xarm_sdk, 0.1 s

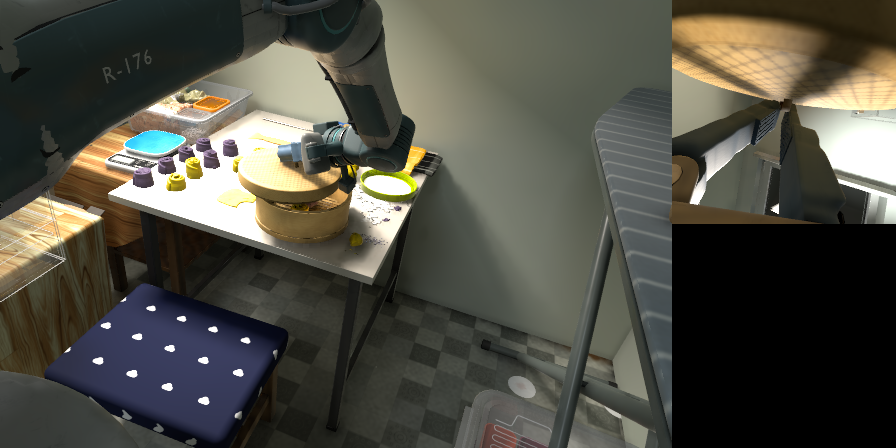R 650 -469 705, 83 36 -42, -35 93 11, 7. Camera -147 -177 1090, 75 -39 -53, -40 -91 10
arm.set_servo_cartesian([650.2, -468.9, 704.7, 165.7, 64.4, -172.4])
arm.set_gripper_position(65)

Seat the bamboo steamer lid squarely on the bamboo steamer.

arm.set_servo_cartesian([659.9, -497.7, 703.1, 166.2, 65.0, -173.1])
arm.set_gripper_position(0)
